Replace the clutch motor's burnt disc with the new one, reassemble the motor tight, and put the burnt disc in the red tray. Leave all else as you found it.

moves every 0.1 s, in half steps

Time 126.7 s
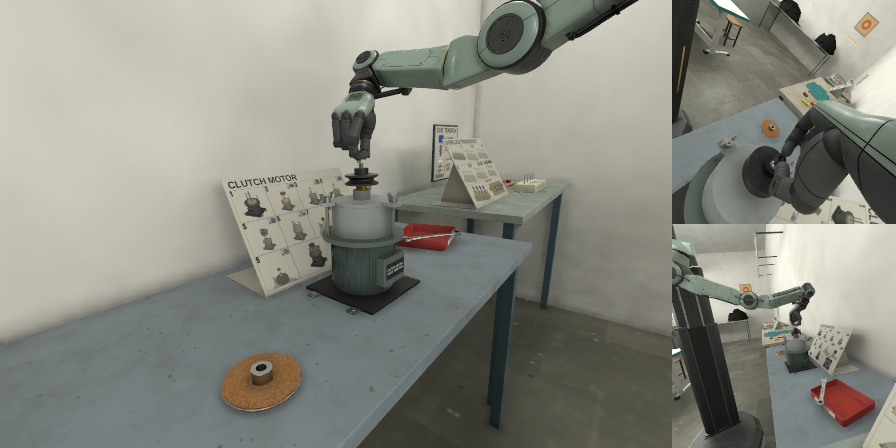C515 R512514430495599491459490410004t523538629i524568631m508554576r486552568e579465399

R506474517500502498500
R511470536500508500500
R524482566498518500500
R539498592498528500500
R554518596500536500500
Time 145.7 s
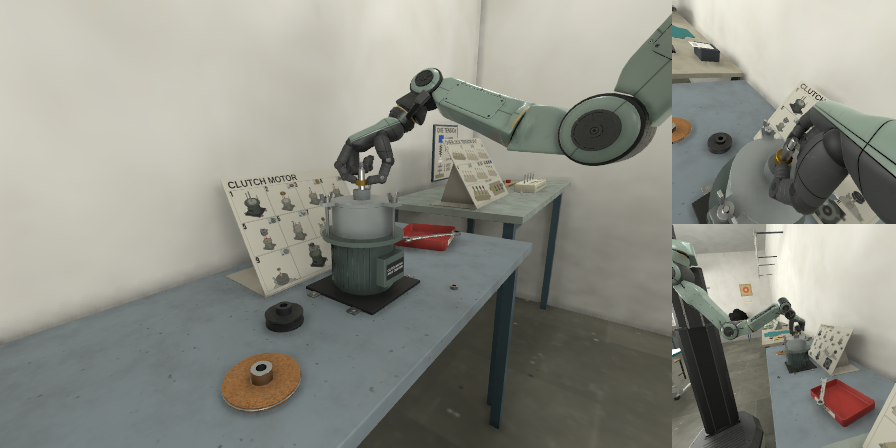C515 R514527430484596478404490525008t522537628i524576630m508552581r487549572e603504375

R500460500t500502499i500499499m500501498r500501498
R500452500r500501499
R500446498m500501500r500501500
R499442492
R497444479i500498500
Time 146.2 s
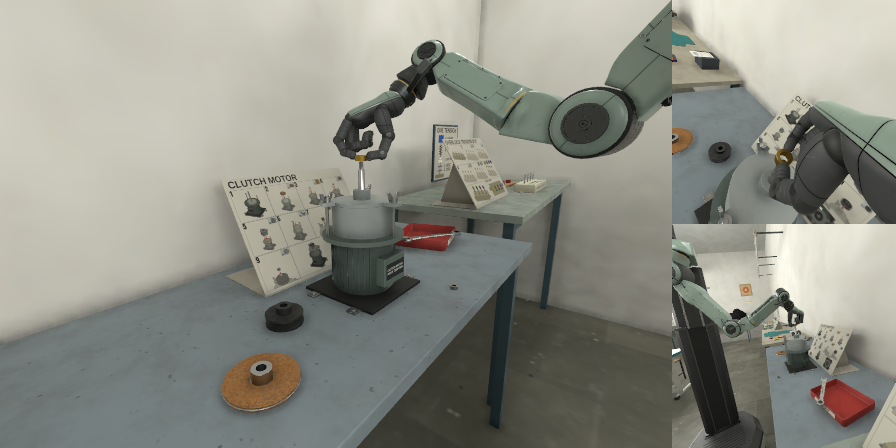C515 R514513429484596478404490525009t522536628i524576630m508553580r487550571e600501378

R488470450
R482504419t501503499i501497499
R480534405t501504499i501496498m500500499r500500499
R480554403498502500500m500501498r500501498
R482568409t501505499i501495499m500501497
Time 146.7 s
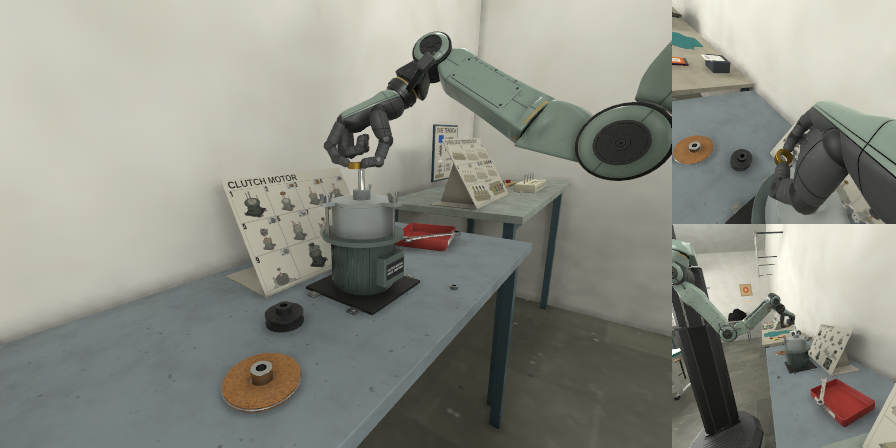C515 R509519406484596478404490526009t523537628i524576630m508554578r487551569e601508365

R483578415500500502500t501505498i501495498r500501498
R484584421500500502500i500496499
R485588427t500504499m500500499
R488592434
R490598440500502500500t501505498i501495498
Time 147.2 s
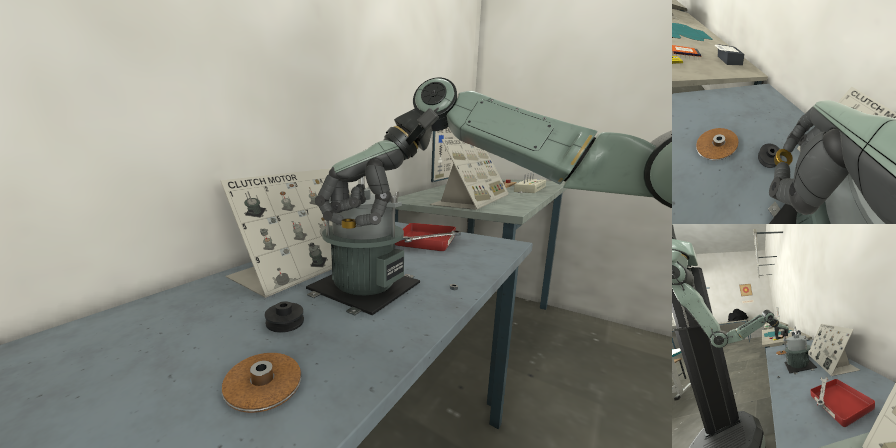C515 R505541387484596478404490526009t522537628i523576631m508554576r487552568e610516349

R489602446
R490606452t501506498i501494498
R493608461
R494610469
R497602479500502502500
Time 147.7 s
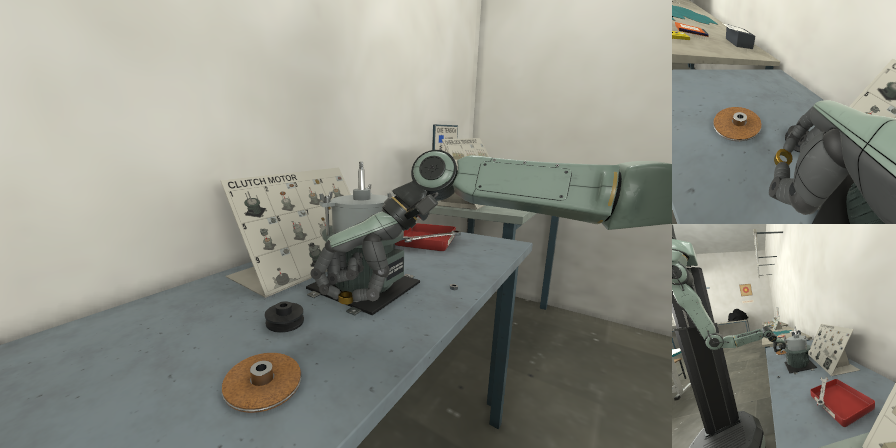C515 R502571375484596477404490526009t523537628i524575631m508554576r487552568e616519341

R498592488
R499570494
R500548500
R500532502
R500522500
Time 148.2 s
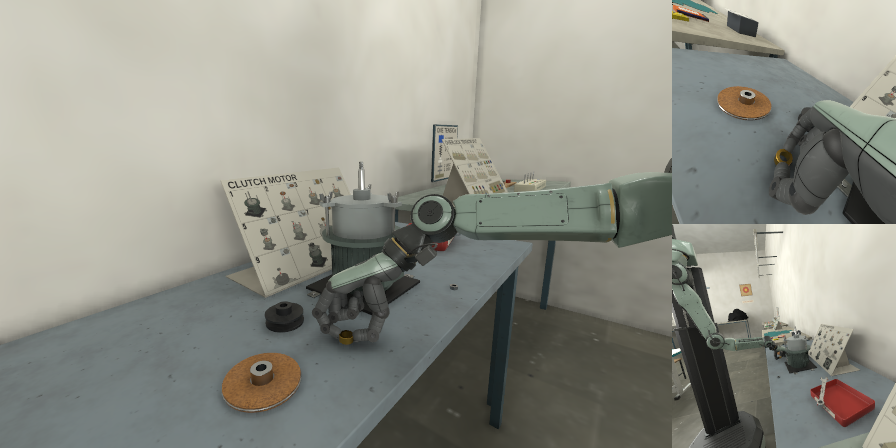C515 R502589373484596477404490527009t523537628i524575631m508554576r487552568e614518342

R500516500i501496498
R500512500t500504499i500498499
R502510500t500503499m500499502r500499501
Rt500503499i500496499r500499502
R500508500t500504499i501495498r500500501
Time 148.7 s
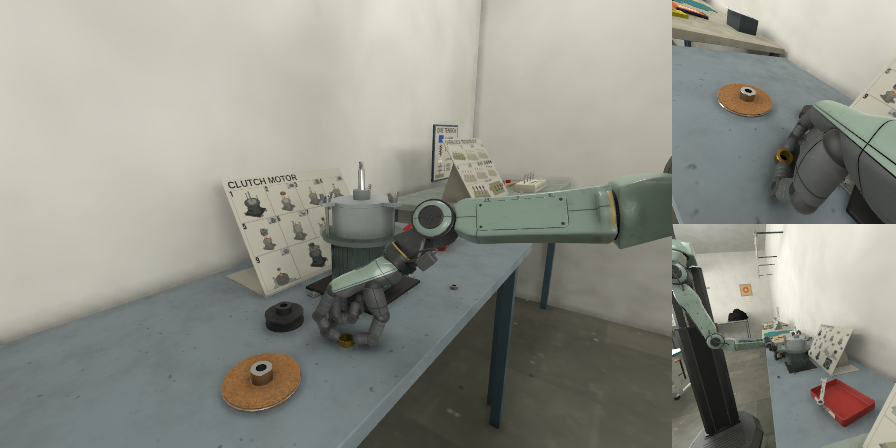C515 R502590373483596478404490527009t523537627i523577631m508553578r487551569e614518342

Ri501494498m500501499
Rt500504500i501496499
R500508500t500501500i500499500m500499500
Rt500499500i500501500m500499501
Rr500499500
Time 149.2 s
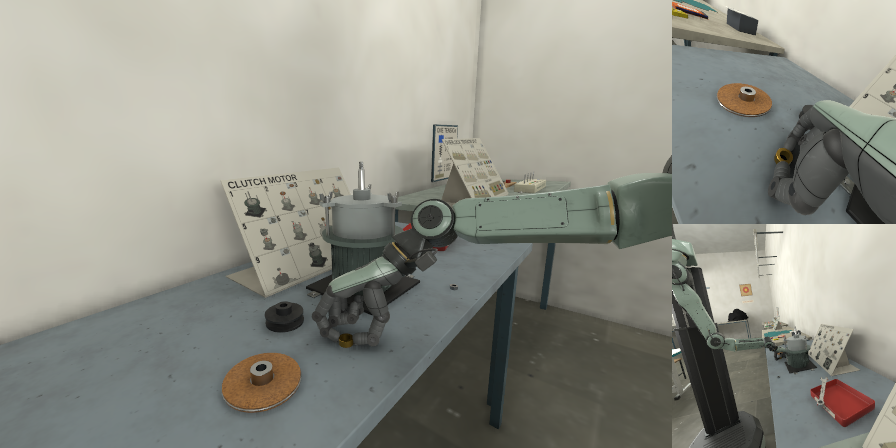C515 R502591373484596478404490527009t524537626i523578631m508553578r487551569e614518342

Rt500498501i500501500
Ri500501500
Rt499495502i499503500
Rt499494502i499504499
Rt499494502
